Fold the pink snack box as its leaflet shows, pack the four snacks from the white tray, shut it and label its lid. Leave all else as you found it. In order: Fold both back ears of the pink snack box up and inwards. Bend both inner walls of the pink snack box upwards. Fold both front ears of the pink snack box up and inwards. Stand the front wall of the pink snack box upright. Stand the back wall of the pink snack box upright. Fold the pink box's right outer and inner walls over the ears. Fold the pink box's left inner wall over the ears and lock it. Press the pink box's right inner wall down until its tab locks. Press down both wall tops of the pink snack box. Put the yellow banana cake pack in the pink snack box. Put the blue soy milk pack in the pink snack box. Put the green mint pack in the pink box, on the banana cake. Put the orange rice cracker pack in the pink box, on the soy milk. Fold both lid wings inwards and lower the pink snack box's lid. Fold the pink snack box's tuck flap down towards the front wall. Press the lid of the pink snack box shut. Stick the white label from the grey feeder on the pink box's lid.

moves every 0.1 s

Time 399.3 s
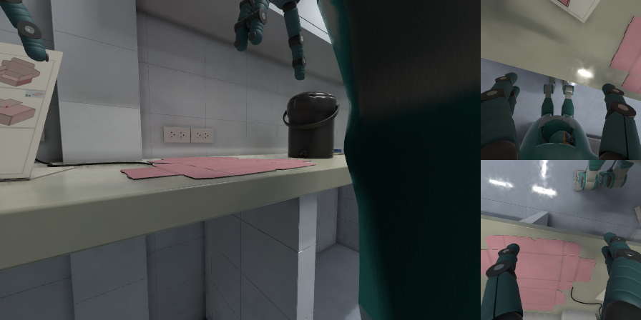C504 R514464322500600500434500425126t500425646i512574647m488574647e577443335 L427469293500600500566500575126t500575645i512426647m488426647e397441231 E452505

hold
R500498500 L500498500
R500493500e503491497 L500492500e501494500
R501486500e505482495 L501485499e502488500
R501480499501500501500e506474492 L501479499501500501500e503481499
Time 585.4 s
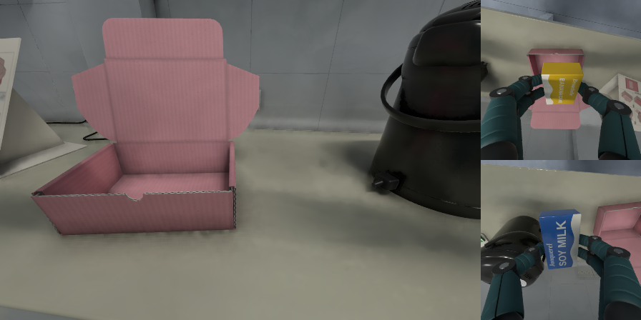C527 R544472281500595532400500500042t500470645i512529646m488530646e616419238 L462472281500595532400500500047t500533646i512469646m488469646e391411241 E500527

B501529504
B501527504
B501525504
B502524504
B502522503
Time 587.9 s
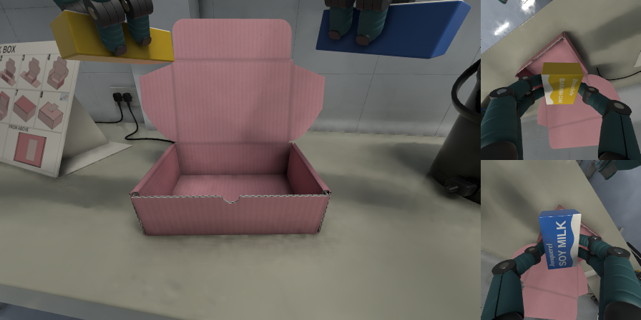C527 R524491298484598515428499431042t500470645i512529646m488530646e602427261 L471492300522593528425498567047t500533646i512469646m488469646e390425256 E500527

R477531524497470498500 L512532524501529499500e505524522
R477531523497470499500 L512531523502529499500e507525522
R478531522497470499500 L513530522503529499500e509525521
R480535521496470499500 L512534521502529500500
R481535522496470499500 L512533521502529500500
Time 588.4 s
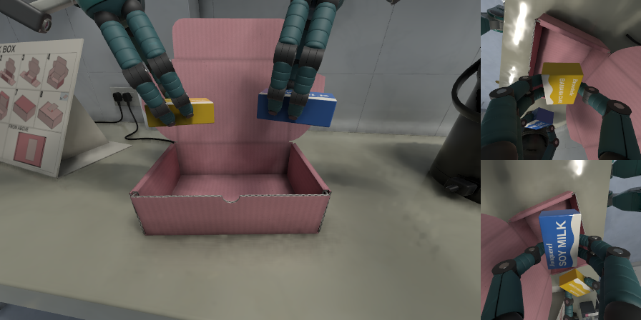C527 R511509310484599497477493403042t500470645i512529646m488530646e587441277 L479510313534593514472496596047t500533646i512469646m488469646e395439268 E500527

R484537520497472498500 L511535519502527500500
R491542511499482499500 L508540511502517499500e511527516
R497546503e492524507 L503546503e507523510
R501549499e496523504 L500548499e505524508
R501544500e496522503 L500544499e505523506
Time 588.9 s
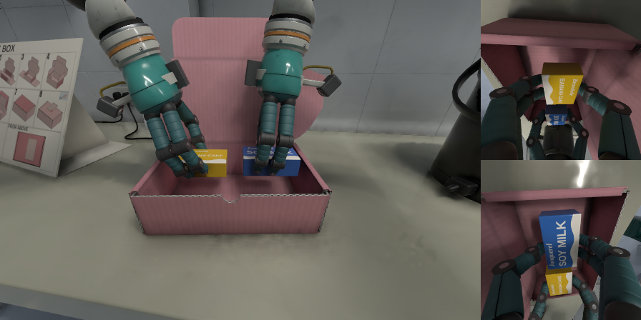C527 R507533316487599489504490401042t500470645i512529646m488529646e577457284 L482533318537593507497494600047t500533646i512469646m488469646e400454276 E500527

R501529500 L499530499500500500500
R500509500
hold
R500499499
hold
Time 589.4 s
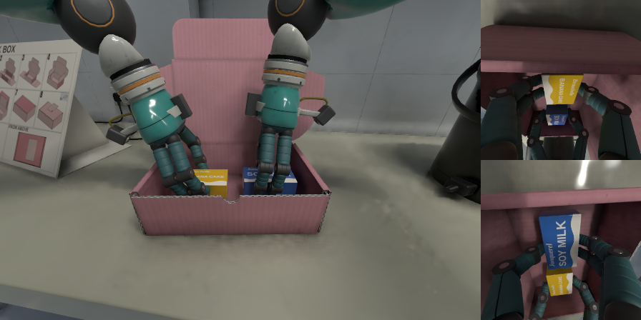C527 R507540316487599490504490401042t500470645i512529646m488529646e577461285 L482540318537593507497494600047t500533646i512469646m488469646e401458277 E500527

hold
R500500500 L500501500
R500500498 L500502500
L500503500
hold
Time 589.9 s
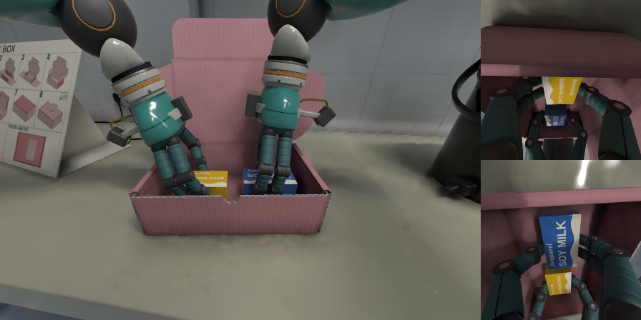C527 R507540315487599490504490401042t500470645i512529646m488529646e577461285 L482541318537593507497494600047t500533646i512469646m488469646e401459277 E500527

hold
hold
R501503500 L501503500
R501508500 L501506500
R500510500 L500508500
R500509500t500511498i500493499m500493499 L500508500t500490498i500508499m500507499
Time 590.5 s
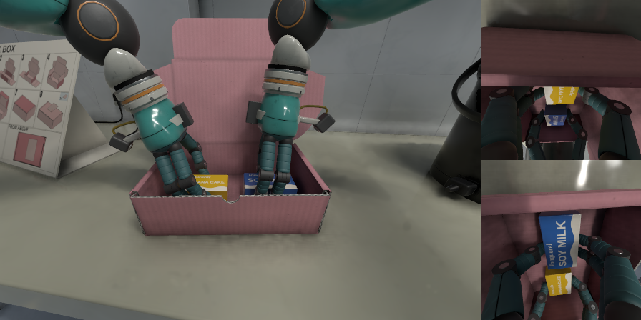C527 R507543315487599490504490401042t500470645i512529646m488529646e577463285 L482544318537593507497494600047t500533646i512469646m488469646e402460278 E500527

R500505500t500504500i500498500m500498500 Lt500496500i500503500m500503500
R500502500t500499500i500501500m500501500 Lt500501500i500499500m500499500
Rt500498500i500502500m500502500 Lt500502500i500498500m500498500
Rt500497500i500503500m500503500 Lt500503500i500497500m500497500
Rt500496500i500504500m500504500 Lt500504500i500496500m500496500
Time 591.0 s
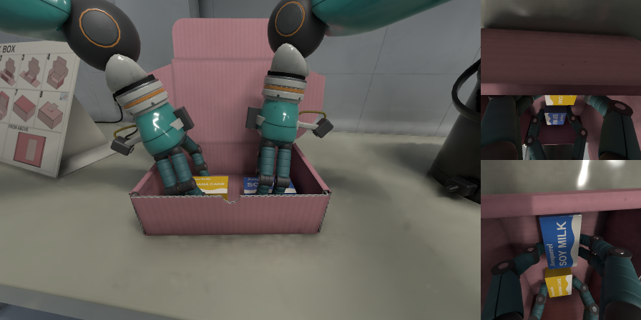C527 R507545315487599490504490401048t500468646i512532647m488532647e577464285 L482545318537593507497494600052t500536646i512467646m488466647e402461278 E500527

Rt500494500i500505500m500505500 Lt500506500i500493500m500494500
Rm500503500 Lt500504500i500491501
Rt500497500i500502500m500502500 L500501499i500491501
Li500491501
hold
Li500492501
hold
Li500493501
hold
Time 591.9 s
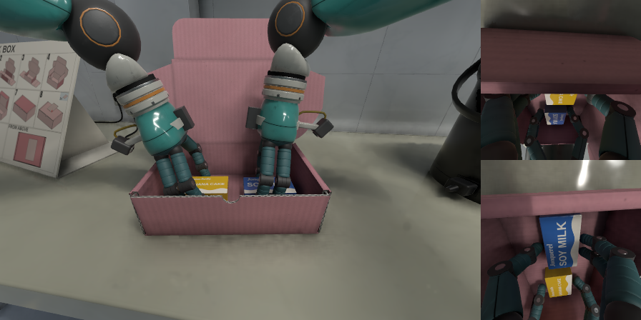C527 R507545315487599490504490401056t500463646i512536647m488536647e577464285 L482545318537593506497494600062t500540646i512461647m488461647e402461278 E500527

R500496500 L500498499
R500478500 L500481499i500493500
R499457500e503475497 L500460501i500498500e496476495
R499448500e503469496 L500449501i500504500e496471493
R500450498500502500500e504472495 L499451498500498500500i500503500e495474492
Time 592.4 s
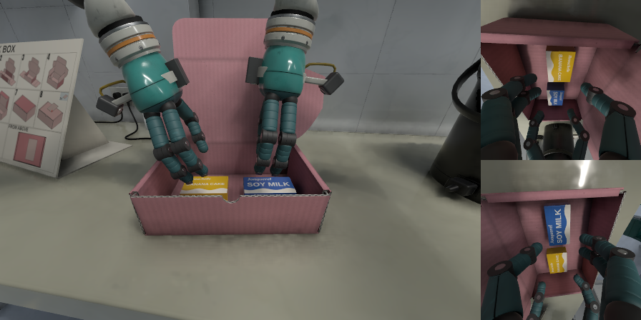C527 R507527315487599490503490401056t500462646i512536647m488536647e578455284 L482527318537593507497494600064t500540646i512457647m488461647e400452276 E500527

R506456492501513500500e515472490 L495458492499488500500i500504500e490472487
R511459486503524501500i500501500m500501500e525468484 L491460486498477500500i500500499
R515462481503529502500e529468480 L488463481498472501500t500496500i500502500m500503500
R517464479503530502500 L487465480498471501500t500499500i500503500m500501500
R517465479504530501500 L486466480498471500500t500497499m500502500
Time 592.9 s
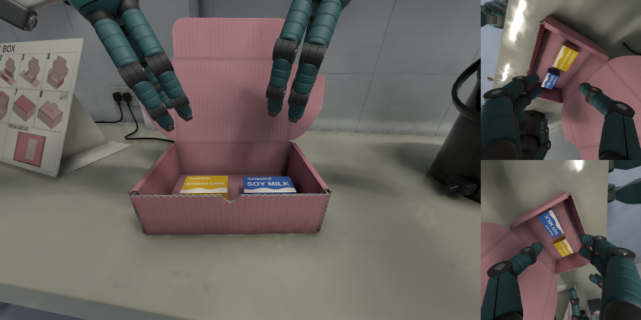C527 R514505306483598504458496409057t500462646i512537647m488537647e591438275 L476506309531593520454496588060t500538646i512460647m488462647e394436266 E500527

R518466479504530501500t500499500 L485467479498471500500t500494499i500506500m500505500
R519468478503530502500 L485468477498471500500t500500499i500503500m500501500
R521469477503530502500e520474470 L485469476498471500500t500501500i500501500e494476476
R522470476503530501500 L485470475498471501500i500500499e496477476
R522471475503530501500m500501500 L484471474497471501500i500501500e496480477
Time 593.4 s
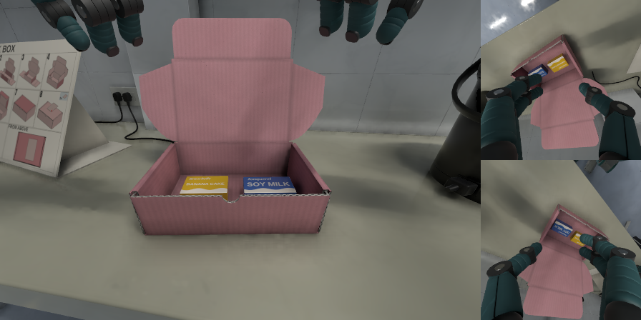C527 R526488294487597521415501447058t500462646i512537647m488537647e603424259 L467489296517594531414499551057t500537645i512463646m488464647e389423253 E500527

R523473475503531501500 L483472474497471500500i500501500
R524476475503530501500 L482475473498471500500m500501500
R524476474503530501500 L482475473498471501500
R523478475503528501500 L483477474498473501500
R515487485502518501500 L490486483499484500500
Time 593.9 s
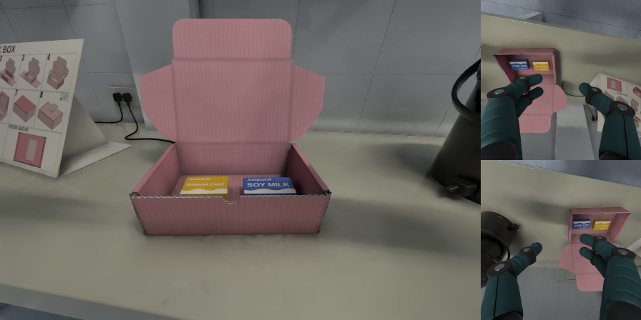C527 R539475281499595532400500498058t500462646i512537647m488537647e611417242 L457476282501595533400500502056t500537645i512464647m488464647e386416241 E500527

R505496496 L497496495499494500500
hold
hold
L500499500
L500499499
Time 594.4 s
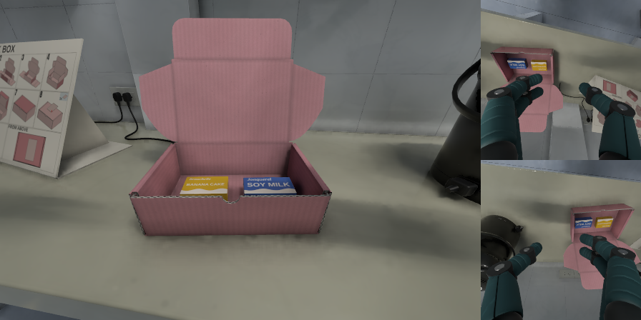C527 R540475281500595532400500500058t500462646i512537647m488537647e612417241 L457476281500595532400500500056t500537645i512464647m488464647e386415240 E500527

R500499500 L500499500
R500499501 L500498501
R500499501
hold
L500500500
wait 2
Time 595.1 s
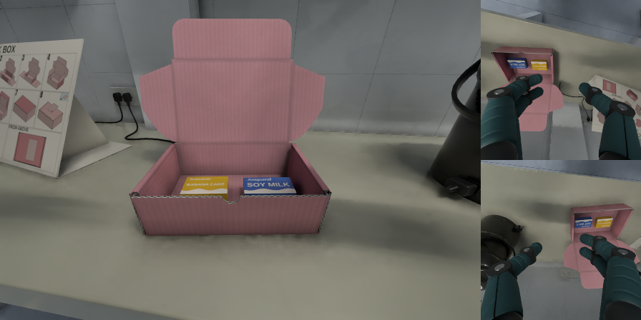C527 R540474281500595532400500500058t500462646i512537647m488537647e612417241 L457475281500595532400500500056t500537645i512464647m488464647e386415240 E500527

B500498500
B500496499
B500494499
R501500500 B499491499
B499488499
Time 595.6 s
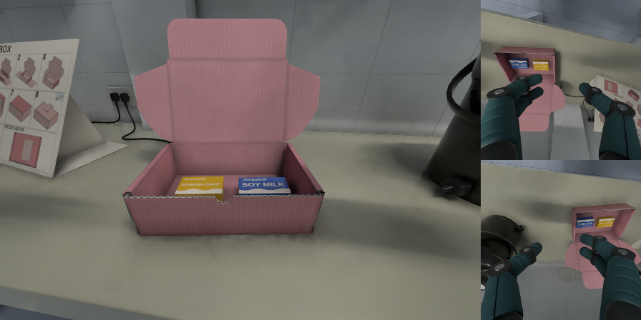C527 R539474281500595532400500500058t500462646i512537647m488537647e612417241 L457475282500595532400500500056t500537645i512464647m488464647e386415240 E500527

B499486498
B499484497
B499481497
B499479497
B498477497
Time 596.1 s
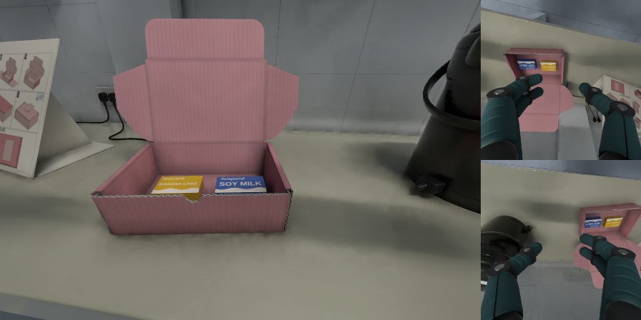C527 R539474281500595532400500500058t500462646i512537647m488537647e613417241 L457475281500595532400500500056t500537645i512464647m488464647e387415240 E500527

B498475497
B498473497
B498472496
B498470496
B498468495
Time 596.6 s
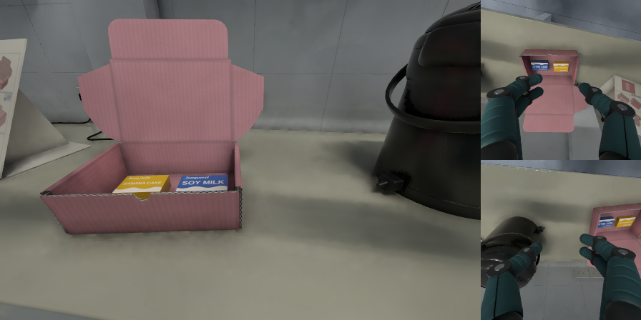C527 R539474281500595532400500500058t500462646i512537647m488537647e612417241 L457475281500595532400500500056t500537645i512464647m488464647e386415240 E500527

B498467495
B497465495
B497464495
B497463495
B498463495
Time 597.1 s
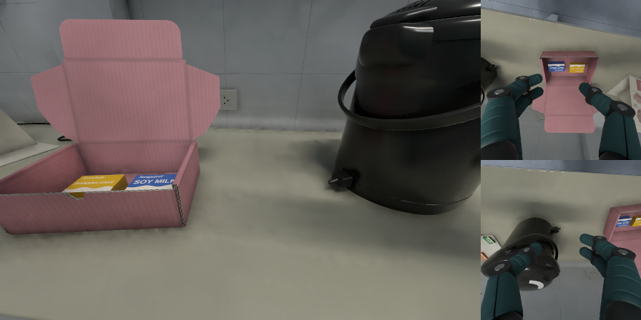C527 R539474281500595532400500500058t500462646i512537647m488537647e612417241 L457475281500595532400500500056t500537645i512464647m488464647e386415240 E500527

B498462495
B497461495
B497461495
B497460494
B497460494
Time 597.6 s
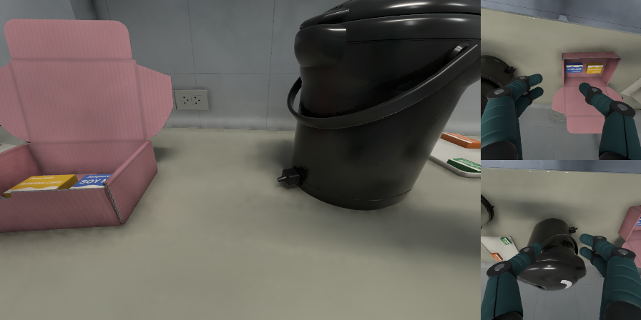C527 R539474281500595532400500500058t500462646i512537647m488537647e612417241 L457475281500595532400500500056t500537645i512464647m488464647e386415240 E500527

B497461495
B497461495
B497461495
B498462494
B498463495
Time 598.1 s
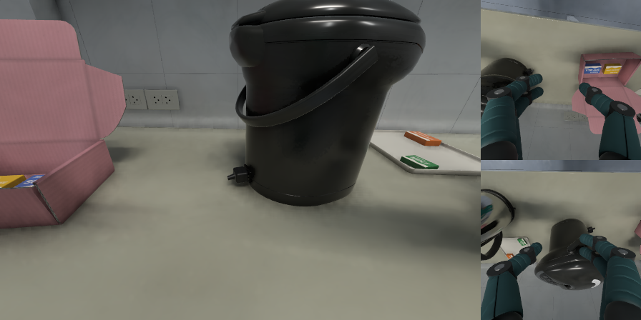C527 R539474281500595532400500500058t500462646i512537647m488537647e612417241 L457475281500595532400500500056t500537645i512464647m488464647e386415240 E500527

B497464495
B497465495
B498466495
B498467496
B498468496
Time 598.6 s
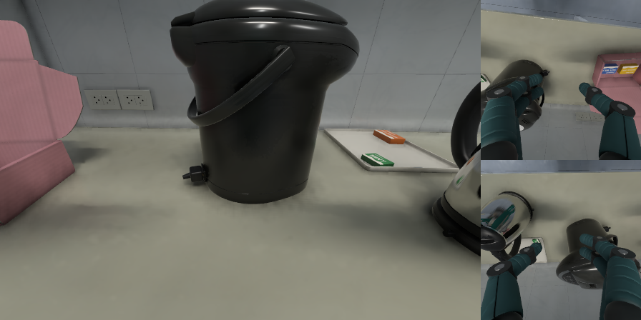C527 R539474281500595532400500500058t500462646i512537647m488537647e612417241 L457475281500595532400500500056t500537645i512464647m488464647e386415240 E500527

B498471496
B498472496
B498474496
B498476496
B498478497
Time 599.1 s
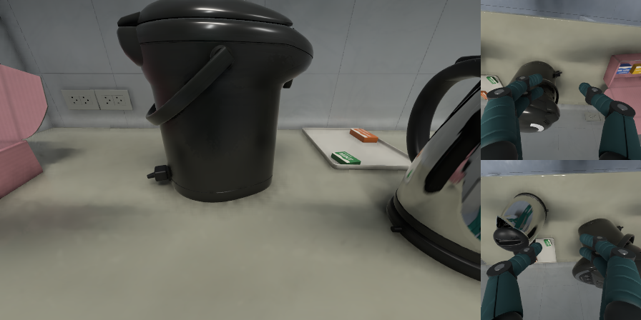C527 R539474281500595532400500500058t500462646i512537647m488537647e613417241 L457475281500595532400500500056t500537645i512464647m488464647e387415240 E500527

B499480498
B499483498
B499485498
B499487498
B499490498
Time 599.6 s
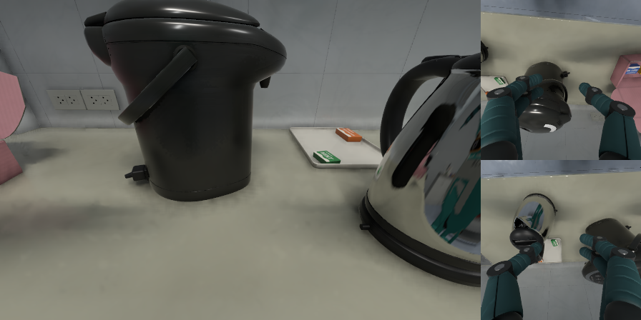C527 R539474281500595532400500500058t500462646i512537647m488537647e613417241 L457475281500595532400500500056t500537645i512464647m488464647e387415240 E500527

B499492499
B500495499
B500497500
hold
B501497500
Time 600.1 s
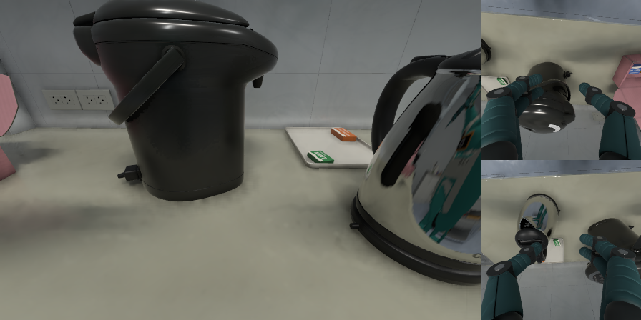C527 R539475281500595532400500500058t500462646i512537647m488537647e612417241 L457475282500595532400500500056t500537645i512464647m488464647e386415240 E500527

B502493499
B503488499
B503485500
B504481500
B505478500
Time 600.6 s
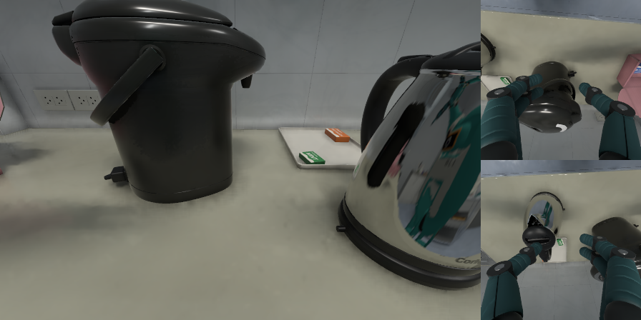C527 R539474281500595532400500500058t500462646i512537647m488537647e612417241 L457475281500595532400500500056t500537645i512464647m488464647e386415240 E500527

B506475499
B506473499
B507470499
B507468499
B507466499
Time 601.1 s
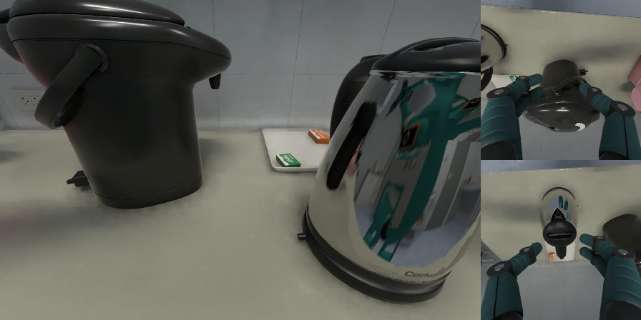C527 R539474281500595532400500500058t500462646i512537647m488537647e612417241 L457475281500595532400500500056t500537645i512464647m488464647e386415240 E500527

B508465500
B509463500
B509462499
B508462499
B508462499
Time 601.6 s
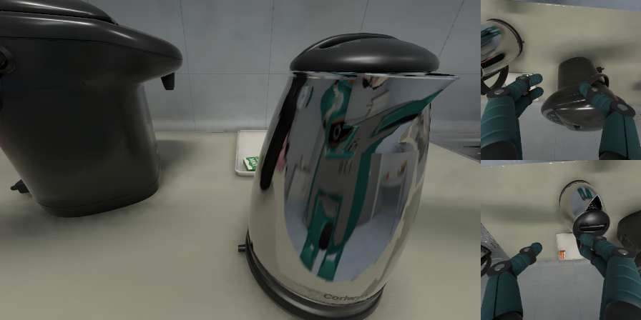C527 R539475281500595532400500500058t500462646i512537647m488537647e612417241 L457475282500595532400500500056t500537645i512464647m488464647e386415240 E500527

B508462499
B508463499
B508465499
B508466499
B508468499
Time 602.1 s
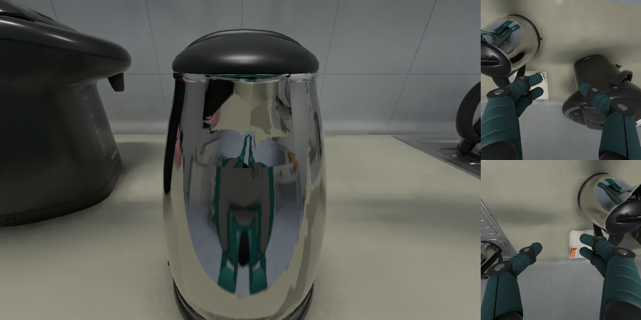C527 R539475281500595532400500500058t500462646i512537647m488537647e612417241 L457475281500595532400500500056t500537645i512464647m488464647e386415240 E500527

B507470499
B506472499
B505475500
B505479500
B504482500
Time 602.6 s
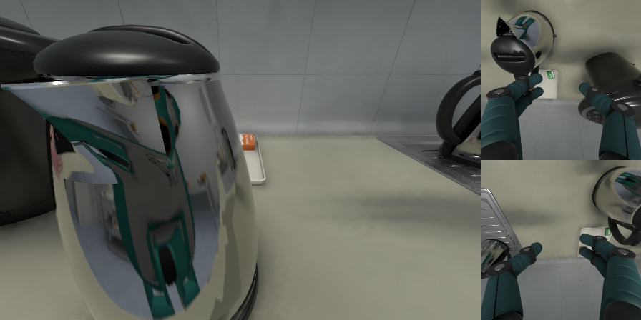C527 R539475281500595532400500500058t500462646i512537647m488537647e612417241 L457475281500595532400500500056t500537645i512464647m488464647e386415240 E500527

B503485499
B503488499
B502492500
hold
hold
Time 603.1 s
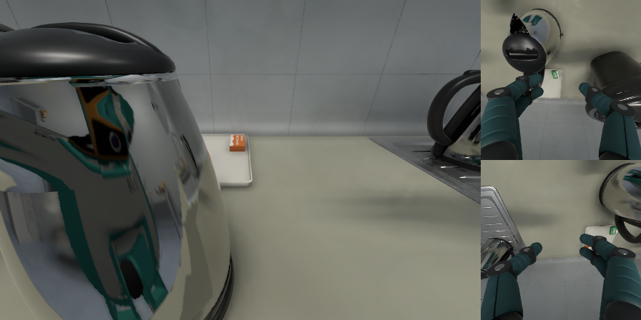C527 R540475281500595532400500500058t500462646i512537647m488537647e612417241 L457475281500595532400500500056t500537645i512464647m488464647e386415240 E500527

hold
hold
hold
hold
hold
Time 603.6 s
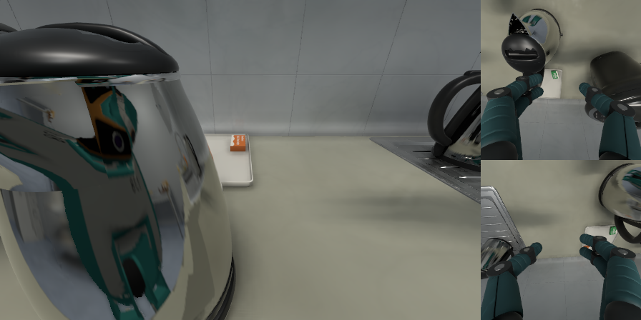C527 R539475281500595532400500500058t500462646i512537647m488537647e612417241 L457475281500595532400500500056t500537645i512464647m488464647e386415240 E500527

hold
L501494521498499500500
L502493545494497499500
L503501555491497499500
L503507556491497499500e523505531
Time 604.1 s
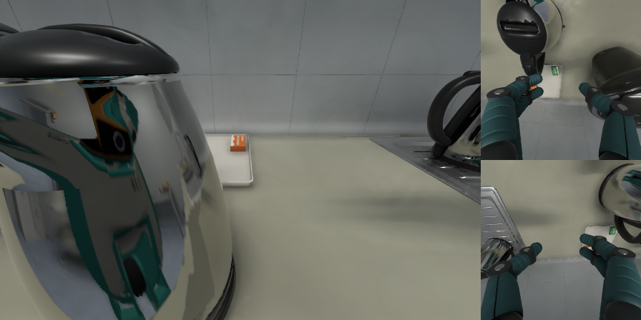C527 R539475281500595532400500500058t500462646i512537647m488537647e612417241 L458474297500597524400501497056t500537645i512464647m488464647e391416249 E500527

L503511553492497499500e526506531
L503515551493497499500e527511533
L504523548493497499500e527517534
L505531545492497499500e528522534
L504538539492497499500e527525532
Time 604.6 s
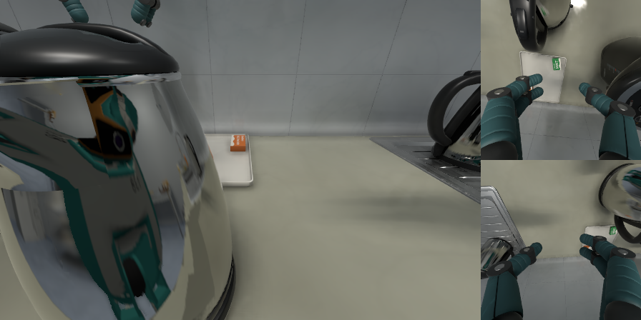C527 R539474281500595532400500500058t500462646i512537647m488537647e612417241 L460484324501600507400502491056t500537645i512464647m488464647e406424267 E500527

L504543533492496499500
L505547525493496499500
L505550517493497499500
L504553511492497499500e519534518
L504554507492497499500e518534515
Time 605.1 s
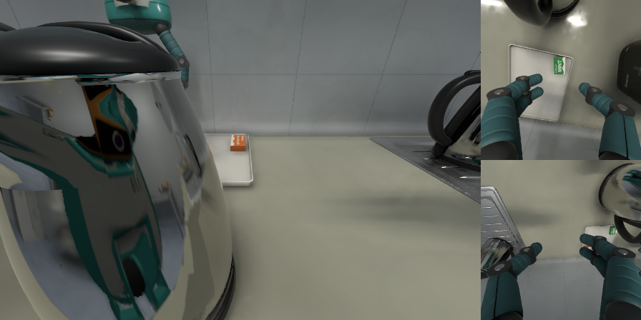C527 R539474281500595532400500500058t500462646i512537647m488537647e612417241 L462510336503600491401501484056t500537645i512464647m488465647e418442281 E500527

L505553502492497499500e516535513
L504551498493497500500e513534510
L502531499496498500500
hold
L500499500
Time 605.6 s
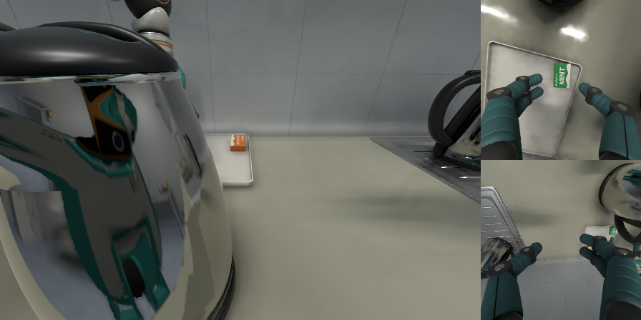C527 R539474281500595532400500500058t500462646i512537647m488537647e612417241 L464530336504598481402500480056t500537645i512464647m488465647e424455285 E500527

L500500499
L500502500
L500510500502500500500t500499500i500501500
L501518499504500501500
L500521498504499501500t500496500i500503500m500503500
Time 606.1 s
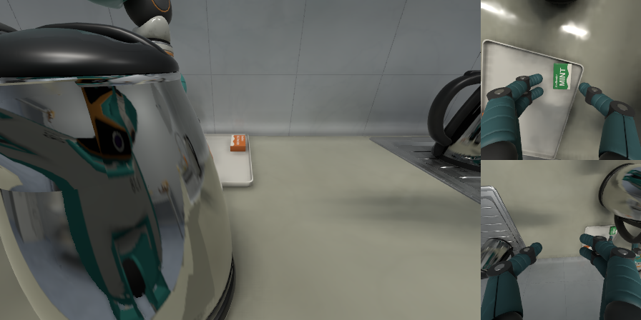C527 R539475281500595532400500500058t500462646i512537647m488537647e612417241 L464535336504599484402500480055t500537645i512464647m488465647e423457285 E500527

L501521498504499501500t500499500i500501500m500501500
L501521498505500501500
L501520498505500501500e498502500
L500512499
hold
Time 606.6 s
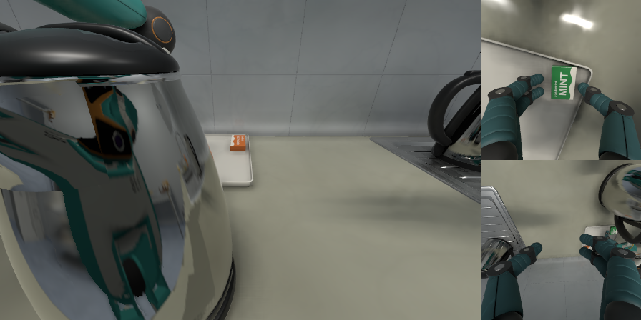C527 R539474281500595532400500500058t500462646i512537647m488537647e612417241 L464545336502600491402500479053t500535645i512466647m488466647e422459285 E500527

hold
L500504500t500496500i500504500m500504500
L500508500t500497500i500502500m500502500
Lt500493499i500506499m500506499
L498504500t500489498i500510498m500509499
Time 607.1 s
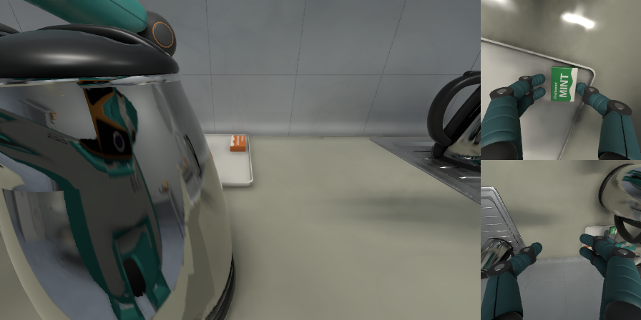C527 R539475281500595532400500500058t500462646i512537647m488537647e612417241 L465546336503600491402501479047t500532645i512468647m488468646e422460285 E500527

Lt500487497i500511498m500511498
Lt500489498i500509499m500512499
Lt500491498i500509498m500510499
Lt500491498
Lt500490498i500509498m500510499
hold
Li500510498
Lt500490497
L498501499
L497490501496499500500
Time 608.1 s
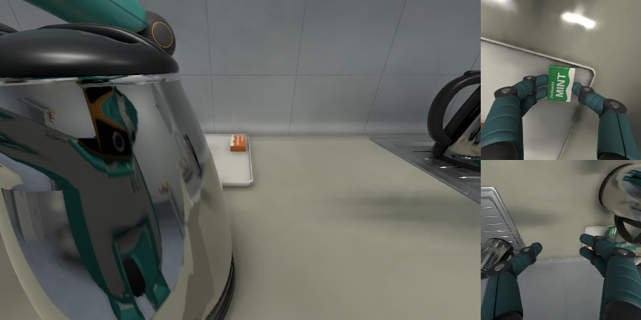C527 R539475281500595532400500500058t500462646i512537647m488537647e612417241 L465546336503600492402501479033t500524645i512475646m488473646e422460285 E500527

L497476503494499499500
L499467504494500499500
R499498502501500500500 L498466503494501499500
R494498520502500500500 L498464502498502499500e502481498
R488502540503500500500i500501500 L497459503504502500500
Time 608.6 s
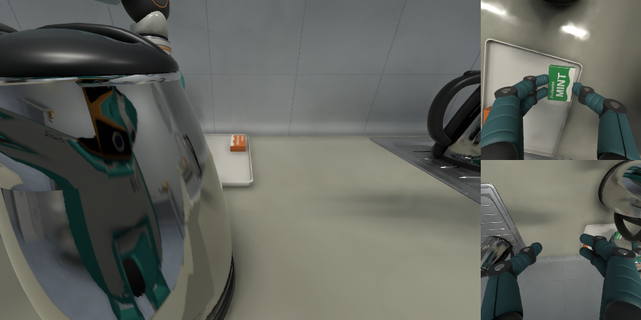C527 R538474285500594534400500500058t500462646i512537647m488537647e610416243 L463529337505598483402501480033t500525645i512475646m488474646e423454285 E500527

R485508550503500500500 L496456502506502501500
R485512551503500500500e477503528 L497457499506502501500
R485514550503500500500 L497457496507503501500
R484515548503500500500 L497457493507503501500e488470486
R483517547503500500500 L497458489506503501500e488470484
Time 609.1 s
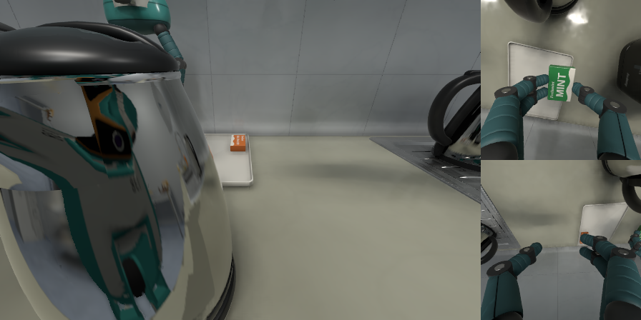C527 R530479309500593537400500500058t500462646i512537647m488537647e598419258 L462508336503600495401502484033t500525645i512475646m488474646e416438278 E500527

R482520547503500500500 L497459485506503501500
R481523546503500500500 L497462481506502501500
R481525544504500500500t500499500m500501500 L497464477507503501500
R481527543504500500500e470517523 L498467471507503501500
R480529541503500500500 L498471466506503501500
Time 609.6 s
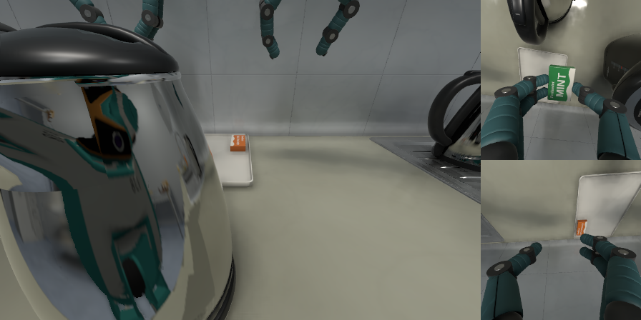C527 R519492336500591541400500500059t500461646i512537647m488538647e582427273 L460485324501600509401502490033t500525645i512475646m488474646e406424267 E500527

R479531538503500500500 L498476463506503501500e480481473
R479534537503500500500 L498481461506502500500e480483472
R479536535504500500500 L498485459506502500500e480487472
R478538533504499499500 L498488457506503501500
R478538530503499500500 L499492457506503501500
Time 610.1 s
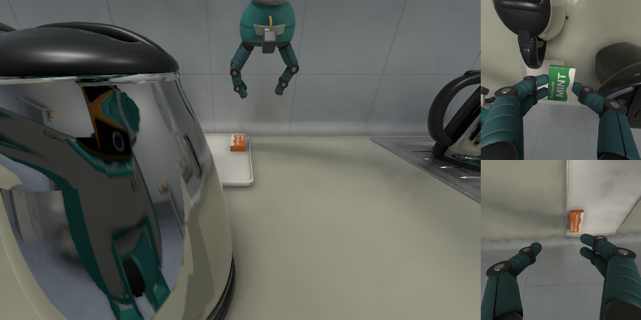C527 R507510356500589546400500500060t500461646i512537647m488538647e564443283 L459474302500597522400501495033t500525645i512475646m488474646e394416251 E500527

R478541528503500500500i500501500 L499496456506503501500
R478542526504500500500 L499498456506503501500e485495475
R479539523 L499499459505502501500e488494478
R487525513502500500500 L499500475503501500500
hold
